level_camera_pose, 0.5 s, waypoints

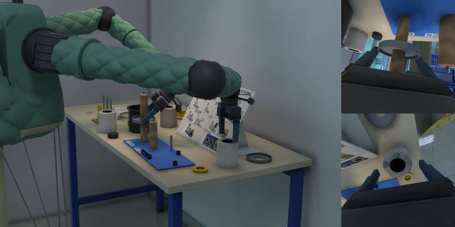R 224 572 1952, 0 100 0, 35 0 -94, 108. L -114 574 2239, -73 68 -6, 9 0 -100, 103. Base. Camera 697, 0 24 97, 100 0 0
R556643738500600500535500406108 L472643810427568494509500400103 B500500500

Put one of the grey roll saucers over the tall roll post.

L472663810427568494509500400093
